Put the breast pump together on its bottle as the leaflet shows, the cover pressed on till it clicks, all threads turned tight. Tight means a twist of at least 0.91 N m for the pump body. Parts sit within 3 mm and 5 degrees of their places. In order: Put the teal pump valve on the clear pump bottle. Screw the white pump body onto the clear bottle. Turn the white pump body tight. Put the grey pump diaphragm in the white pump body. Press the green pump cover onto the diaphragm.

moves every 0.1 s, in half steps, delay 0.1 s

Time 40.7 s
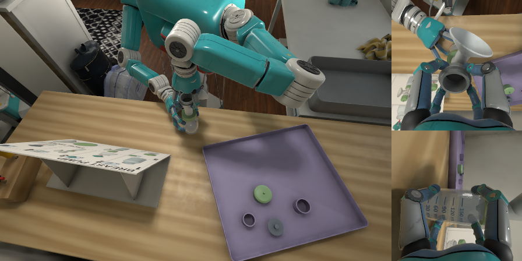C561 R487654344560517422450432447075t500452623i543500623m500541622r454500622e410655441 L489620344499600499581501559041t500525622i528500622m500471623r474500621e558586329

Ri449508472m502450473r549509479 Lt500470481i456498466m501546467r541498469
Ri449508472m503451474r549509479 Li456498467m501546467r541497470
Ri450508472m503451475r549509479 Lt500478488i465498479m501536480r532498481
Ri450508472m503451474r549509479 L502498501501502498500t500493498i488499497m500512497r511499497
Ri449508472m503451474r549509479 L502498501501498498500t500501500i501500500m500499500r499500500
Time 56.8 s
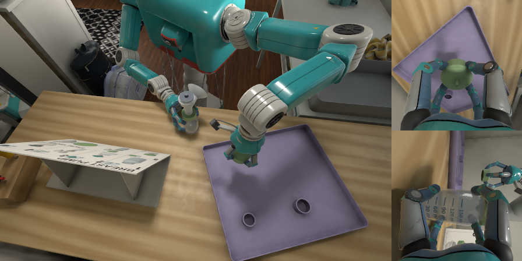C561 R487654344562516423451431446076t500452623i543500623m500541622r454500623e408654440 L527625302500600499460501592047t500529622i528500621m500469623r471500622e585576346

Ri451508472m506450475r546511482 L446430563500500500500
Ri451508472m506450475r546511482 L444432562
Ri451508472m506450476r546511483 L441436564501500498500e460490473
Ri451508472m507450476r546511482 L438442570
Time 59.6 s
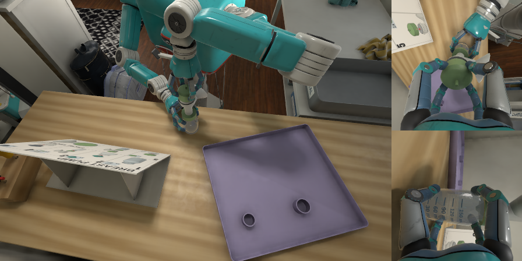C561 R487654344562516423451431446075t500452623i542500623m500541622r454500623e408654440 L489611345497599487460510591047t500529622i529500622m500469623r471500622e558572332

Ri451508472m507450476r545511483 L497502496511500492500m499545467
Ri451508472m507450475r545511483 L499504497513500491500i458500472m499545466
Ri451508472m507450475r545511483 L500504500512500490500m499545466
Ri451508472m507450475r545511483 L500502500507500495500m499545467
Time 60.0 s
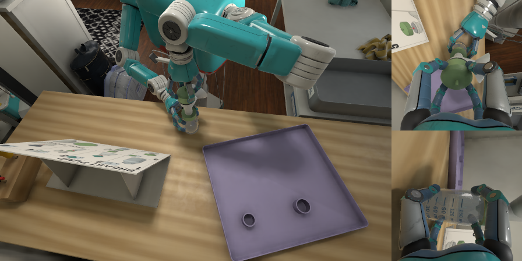C561 R487654344562516423451431446076t500452623i543500623m500541622r454500623e408654440 L488612345502600495460505591047t500529622i529500622m500469623r471500622e556573331

Ri451508472m507450475r545511483 Lm499545467
Ri451508472m507450475r545511483 L502498501500500500500m499545467
Ri451508472m507450475r545511483 Lm499545466
Ri451508472m507450475r545511483 Lm499546466
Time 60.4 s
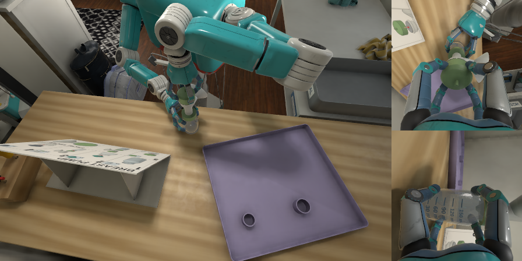C561 R487654344562516423451431446076t500452623i543500623m500541622r454500623e408654440 L488613345505600498460504592047t500529622i529500622m500469623r471500622e555573331

Ri451507472m507450475r545511483 L500502500m499545466
Ri451507472m507450475r545511483 L502508501m499545467
Ri451507472m507450476r545511483 L502512501m499545466
Ri451507472m507450475r545511483 L502518501m499546466
Ri451507472m507450475r545512483 L500522500m499546466
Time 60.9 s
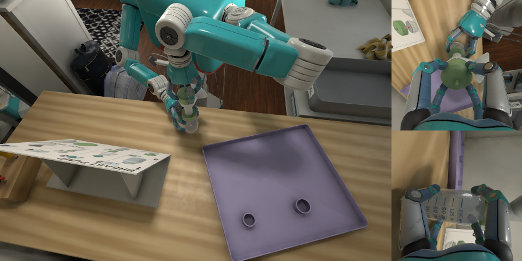C561 R487654344562516423451431446075t500452623i542500623m500541622r454500623e408653440 L488613345504600497460504592047t500529622i529500622m500469623r471500622e555573331

Ri451507472m507450476r545512483 L501524498i457500469m500545468r544500469
Ri451507472m507451476r545512483
Ri451507472m507451476r545512483
Ri451507472m507450475r545512483 L500514500
Ri451507472m507450475r545512483 L500504500
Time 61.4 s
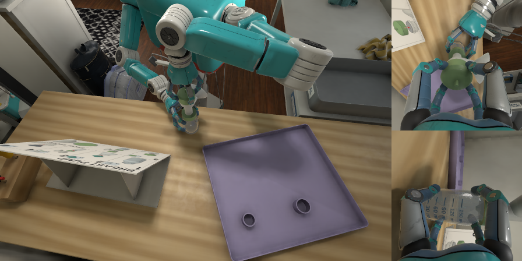C561 R487654344562516423452431446076t500453623i542500623m500541622r454500623e408653440 L488613345504600497460504592047t500529622i529500622m500469623r471500622e555574331

Ri451507472m507450475r545512483 L500496500
Ri451507472m507450476r545512483 L502492501
Ri451507472m507450475r545512483 L502490501
Ri451507472m507450475r545512483
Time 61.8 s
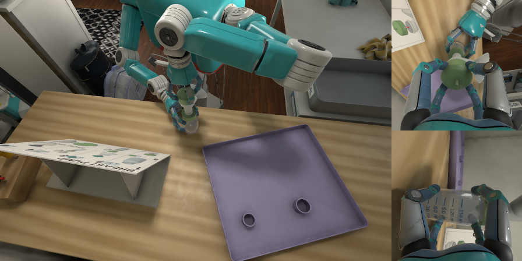C561 R487654344562516423451431446076t500452623i543500623m500541622r454500623e408654440 L488613345505600498460504592047t500529622i529500622m500469623r471500622e555574331

Ri451507472m507450475r545512483
Ri451507472m507450475r545512483
Rt501525495i456505479m505456482r539509488 Lt500472486i463500478m500539477r538500478
Rt500510499i482503496m503482497r515503498 L501498503t500488496i484500494m500517494r517500494
R501500503t500499500i501500500m500500501r499500500 L501502503t500501500i501500500m500499500r499500500e501494503
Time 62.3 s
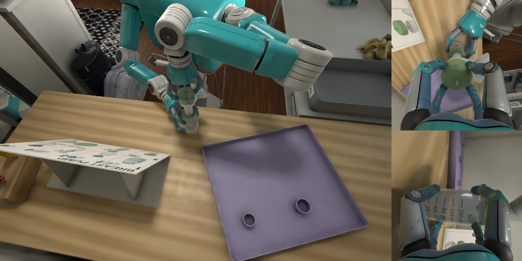C561 R487653344562516423451431446076t500452623i543500623m500542622r454500623e408654440 L488613344505600498460504592047t500529622i529500622m500469623r471500622e555574331

Rt500498500i502500500m500502500r498500500 Lt500502500i502500500m500498500r498500500
R502496501t500497500i502500500m500502500r498500500 Lt500503500i502500500m500498500r497500500
R502494501t500497500i503500500m500503500r497500500 Lt500503500i502500500m500497500r497500500
Rt500490500i514500500m500515500r490500500 L500494500t500511500i512500500m500489499r489500500
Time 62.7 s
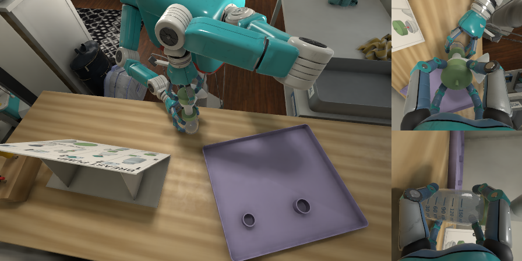C561 R487654344562516423451431446082t500449623i546500623m500544623r450500623e408654440 L488613345505600498460504592054t500533622i532500622m500466623r467500622e555573331

R501494503t500488500i515500500m500515500r486500500 L502478501t500511501i514500501m500489500r486500501
R498494504t500493500i511500500r491500500 L502458501i510500501m500492500r490500501
R487494516t500499500r497500500 L501436503r496500500
R476494530r501500500 L501418503e487466509
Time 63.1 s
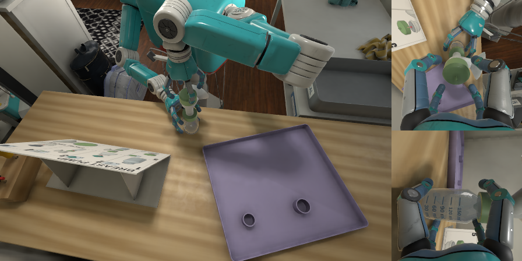C561 R486653345562516423451431446106t500439623i559500623m500558623r439500623e408654440 L488607344505600498460504592074t500543623i544500623m500456623r455500623e555571331

R465494543 L501412503t500501500e492452516
R462492548r501500500 L501416503e494446521
R461494550 L502434501e496454521
R459494551 L502456501e498466517
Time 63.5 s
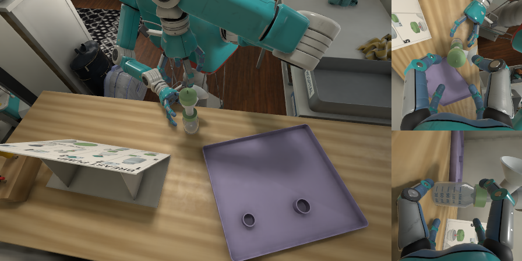C561 R479652354562516423451431446106t500440623i559500623m500559623r440500623e401657447 L488590345505600498460504592076t500544623i544500623m500456623r455500623e553562335

R454492555 L502478501e500482509
R450490560
R455490554
R468494542
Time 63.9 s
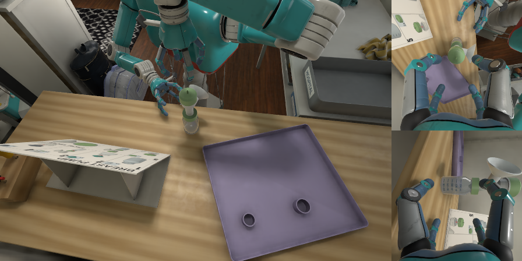C561 R469651366562516423451431446106t500440623i559500623m500559623r440500623e391659458 L488586345505600498460504592076t500544623i544500623m500456623r455500623e553557337

R485496521
R496498507
hold
hold
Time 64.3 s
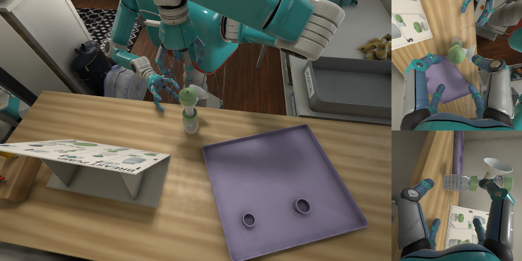C561 R466650370562516423451431446106t500440623i559500623m500559623r440500623e386659463 L488586344505600498460504592076t500544623i544500623m500456623r455500623e553557337

hold
hold
hold
R500498500
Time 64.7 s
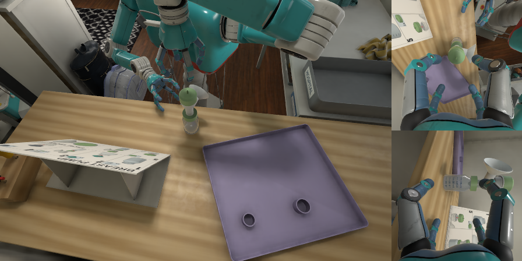C561 R466650370562516423451431446106t500440623i559500623m500559623r440500623e386659463 L488586344505600498460504592076t500544623i544500623m500456623r455500623e553557337

hold
hold
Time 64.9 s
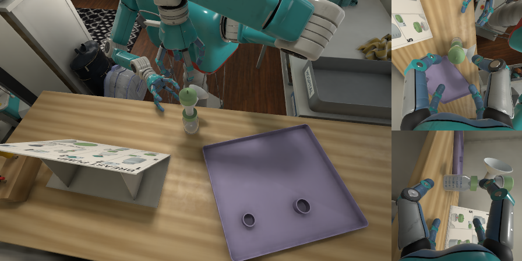C561 R466650370562516423451431446106t500440623i559500623m500559623r440500623e386659463 L488586344505600498460504592076t500544623i544500623m500456623r455500623e553557337

R502498501
done
